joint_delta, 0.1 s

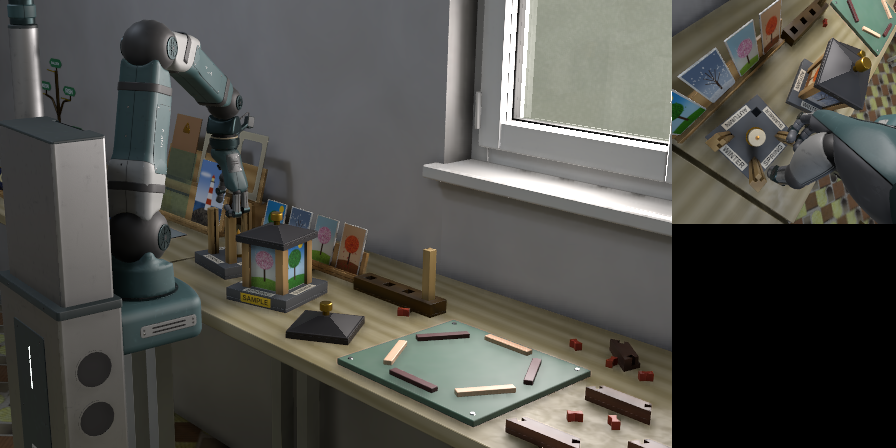R joints -34 6 114 61 125, 403 257 153, 0 60 -80, -1 -80 -60, 27, tips 15 30 125, 23 73 97, 5 72 101. Torso joints 496. Base. Camera -761 -1630 710, 60 76 -26, 79 -62 1

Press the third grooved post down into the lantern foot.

R501508511480499502t500500500i500500500m500503502 B500500500
